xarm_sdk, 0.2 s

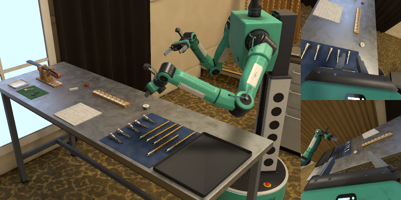R 507 -85 1092, 59 78 -22, 71 -63 -31, 110. L 668 394 1043, 36 -56 -74, -70 -69 18, 35. Camera 706 1985 1782, -2 -90 -44, -100 3 -2
right.set_servo_cartesian([507.1, -85.0, 1091.8, -125.2, -67.8, -4.2])
right.set_gripper_position(850)
left.set_servo_cartesian([667.7, 394.3, 1043.3, 166.4, -40.0, -36.9])
left.set_gripper_position(270)

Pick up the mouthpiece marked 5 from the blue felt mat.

right.set_servo_cartesian([506.9, -85.2, 1091.8, -125.0, -67.8, -4.3])
left.set_servo_cartesian([679.4, 393.6, 1010.8, 174.6, -35.0, -39.9])
